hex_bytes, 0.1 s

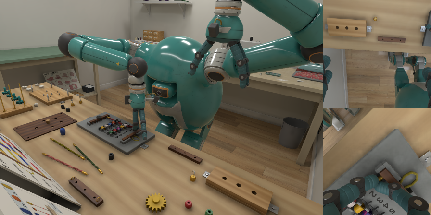R -78 403 679, 0 100 -8, 26 -8 -96, 43, tips 0 -7 140, 12 103 128, -12 3 142. L 154 141 525, 0 100 0, -80 0 60, 126, tips 0 75 145, 12 -74 147, -12 -74 147. Base. Camera 434, 2 42 91, 100 -4 0

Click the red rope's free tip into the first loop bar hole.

800800800800800800C73800800800800800800800800800800800800800800800000800800800800800800800800800800800800
